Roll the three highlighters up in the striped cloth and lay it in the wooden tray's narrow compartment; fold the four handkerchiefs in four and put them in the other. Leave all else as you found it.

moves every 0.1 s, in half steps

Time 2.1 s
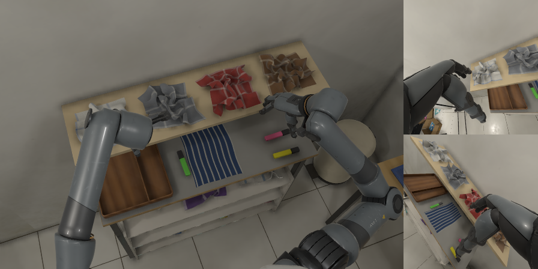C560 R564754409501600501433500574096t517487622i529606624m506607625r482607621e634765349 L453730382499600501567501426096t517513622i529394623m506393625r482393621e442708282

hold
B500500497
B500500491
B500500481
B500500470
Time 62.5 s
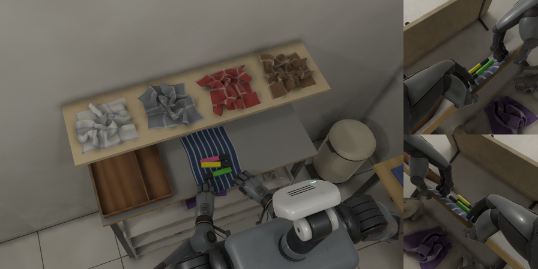C560 R547870405459577549451436559023t517528623i525566624m506568625r486565621e649802343 L515870394500577564499564423022t517472623i525433624m506433624r486436621e461804290

R499494504t500504499i500497499m500497499r500497500 L499494504500502500500t500495499i500503499m500502499r500502500
R499494502t499498502i500500501m500498501r500501500 L501496503t500502501i500501500m500501500r500499500
Rt500501500m500501500r500499500 L501496503t500498499i500503499r500503500
R499496502t501506499i500497500m500499500r500498500 Lt501494499i500504500m500501500
Rt501500500i500499500r500499500 L499498502t500501501i500500501m500500501r500501500
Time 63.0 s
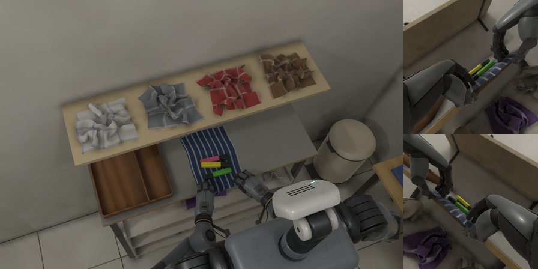C560 R547869406459577549451436559019t517530623i525565625m506566624r486563621e650802343 L515868395501577564498564423016t517468622i525437624m506435624r486438621e461803290

R497498501t500504500i500498500m500498500r500499500 L499496502t500498500i500499500m500500501r500501500
R497498501t499498501i500498500r500499500 L499496502t499502501i500501500m500501500
R499496504t499502500i500496500m500496500r500498500 L499498502t500498500i500504500m500505500
Rt500499500i500499500m500500501r500497500 L499498502m500505500r500501500
R499498502t501506499i500497499m500499500r500497500 L499498504t500497500i500503500m500505500r500502500
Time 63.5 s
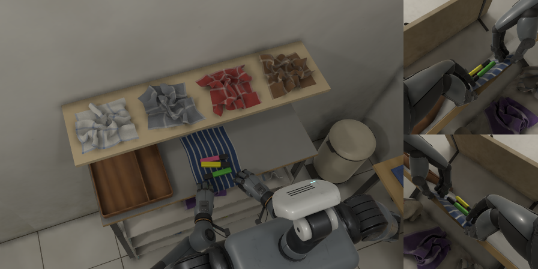C560 R547868406459577549451436559013t517532623i525561625m506562624r486560621e649802343 L515868395501577564498564423012t517467623i525439625m506438625r486439621e461803291

R497498501t500501500i500498500m500498500 Lm500500499r500504500
R497498501t500503501i500496500m500495500r500498500 L501498503t500492498i500504499m500501499r500505500
R497498501m500495500 L501498503t500497500i500503500m500503500r500502500
R497498503t500503500i500496500m500495500r500495500 L501498503t500498501i500504501r501506500
Rt500505500i500496500m500495500 L501500503t500500502i500503501m500504501
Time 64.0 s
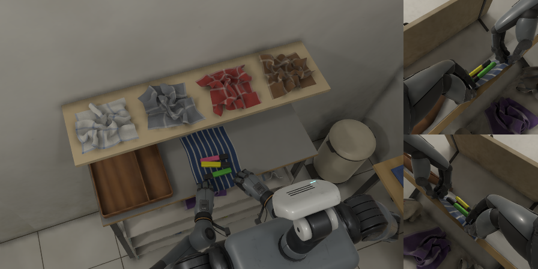C560 R546867407459577549451436559005t517535624i524557624m506558625r487557621e649802343 L515867396501577564498564423003t517462623i524443625m506442624r487444621e461803291

Rt500505500i500496500m500495500r500495500 L501500503t500498501i500505500m500504500r501506500
Rt500504500i500495500m500495500r500495500 Lt500502500i499507499m500505500r500505499
Rt500505500i500495500m500495500r500495500 Lm500505500
R497500501t500505500i500495500m500495500r500495500 Li500505499m500505500
Rt500506500i500495499m500495500 L499502502m500505500r500501500
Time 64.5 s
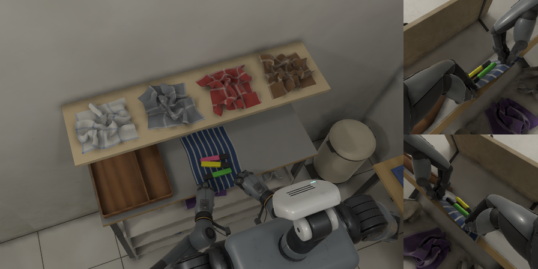C560 R546867407459577549451436559000t517540624i524552625m506551625r487549621e649802343 L515867396501577564499564423000t517465624i524449625m506449625r487452621e461803291

Rt501507498m500497499 Lt501492498i500504499m500501499
R500504500500500500500t502516494i499490496m500495497 L500502500t501487496i500506497m500502498
R500504500t503523491i499486495m500493496 Lt501490498i500504499m500501499
Rt503523491i499485494m500492496
Li500504499
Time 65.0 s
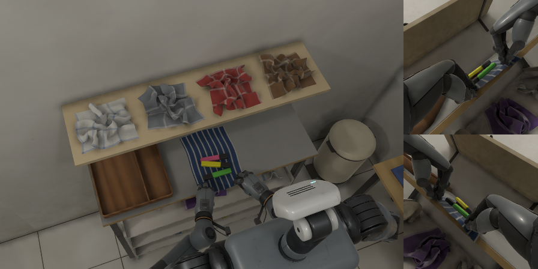C560 R545867407459577550451436559000t515544624i524550625m506549625r487547621e649803343 L515867396501577564499564423000t517464624i524450625m506450624r487452621e461804291

Lt501490497i500505498
Lm500502499
hold
hold
hold
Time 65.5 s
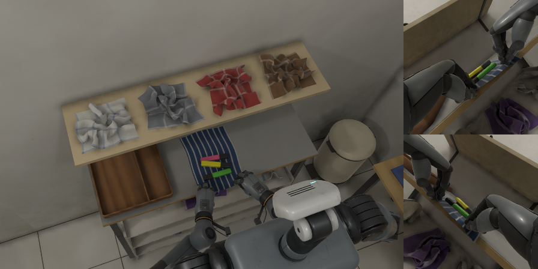C560 R545867407459577550451436559000t515544624i524550625m506549625r487547621e649803343 L515867396501577564498564423000t517462624i524449625m506450624r487452621e461804291

hold
R501504498500500500500t504520491i499487494r500501500
R504506495501500503500t503515494i499490496m500495497
R505508493503500503500t502501498i500501499m500503499r499507500
R507510492505500504500t501498500i500500499m500502499r500504500
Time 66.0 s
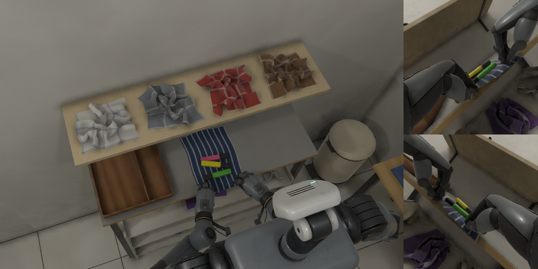C560 R546867406458575551452434558000t516544623i524552625m506551625r487549621e649802344 L515867396501577564498564423000t517462624i524449625m506450624r487452621e461804291

R507512492505500504500t501492500i501506500m500508500r499508500
R506510494505500504500t501497500i500502499m500502499r500503500
R504508495503500503500t501493500i501506500m500506498r499508500
R503506497503500503500t500497500i500502500m500502498r500503500
R503506497503500503500t500492500i501507500m500507498r499508500
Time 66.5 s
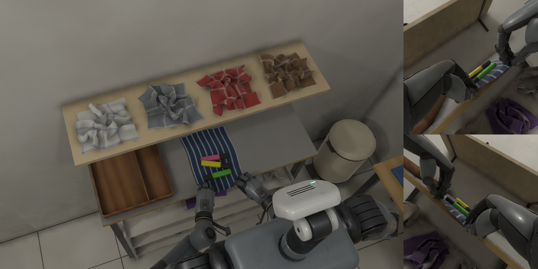C560 R547869405455571554455430555006t517536623i524558625m506560624r486558621e649802345 L515867396501577564498564423000t517462624i524449625m506450624r487452621e461804291

R501504498t500496500i500503500m500502500r500503500
R500502500501500503500t500492500i501508500m500506501r499508500
R499502504t500496500i500504500m500501501r500503500
R494502511t500494500i501506500m500504501r499506500
R492502516r500503500
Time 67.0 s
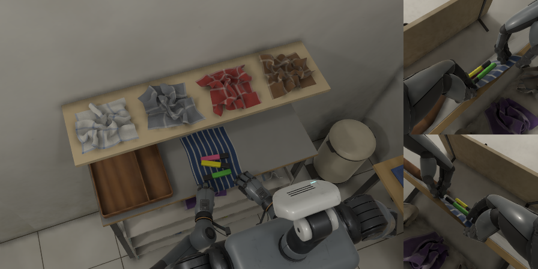C560 R547870406454569555456428554021t517528623i525565624m506566624r486566621e648803346 L515867396501577564498564423000t517462624i524449625m506450624r487452621e461804291

R495502513
R498500506
hold
hold
hold
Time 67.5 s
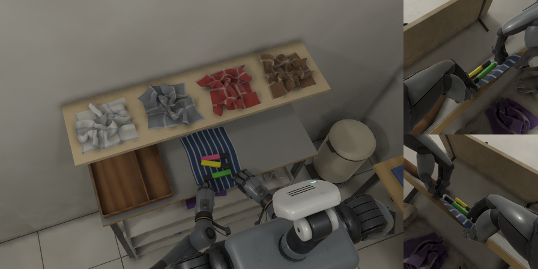C560 R546870407454570555456428554026t517526623i525568625m506568625r486568621e647803347 L515867396501577564498564423000t517462624i524449625m506450624r487452621e461804291

R496500505501502498500
R492500510t500502500i500498500m500499500r500498500
R495498509t500505499m500498499r501494500
R499496504t501512498i500494499m500496499
R500496500t502519495i499491497m500494498
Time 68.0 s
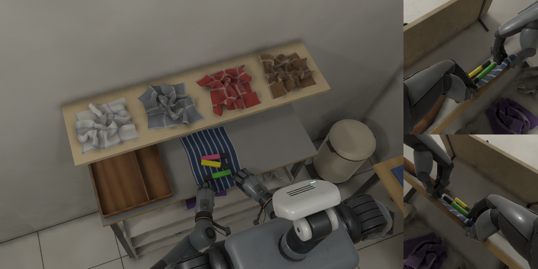C560 R545869409455570556456428554015t517533622i525564624m506565624r486563621e646803347 L515867396501577564498564423000t517462624i524449625m506450624r487452621e461804291

R500496500498500499500t502517495i499491497r500498500
R500494500t501511497m500496499r500497500
R499492502499500497500t500503499i500500501m500499500
R499494502t499497501i500503502m500500501r500497500
R500494500498500499500r500498500
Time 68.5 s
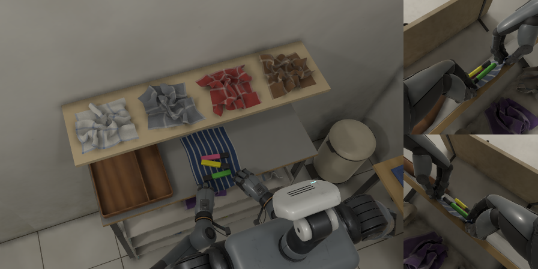C560 R545868408456571555455430555005t518539621i525559623m506561623r486559621e647803346 L515867396501577564498564423000t517462624i524449625m506450624r487452621e461804291

Rr500498500
R503498499499500497500m500499500
R501498498499500497500t500502500i500499500
R501498498498500499500
R501498498498500499500i500498500m500499500r500499500
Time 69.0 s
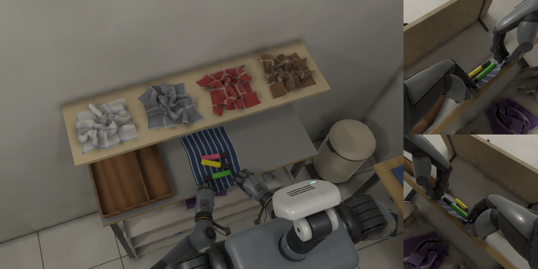C560 R546867407457573553454431556004t518539621i525559624m506560624r486558621e648803345 L515867396501577564498564423000t517462624i524449625m506450624r487452621e461804291

Rt500502500
R501498498499500497500i500498500m500498500r500499500
Rr500499500
R501500498498500499500t500502500m500498500r500498500
R501500498i500498500
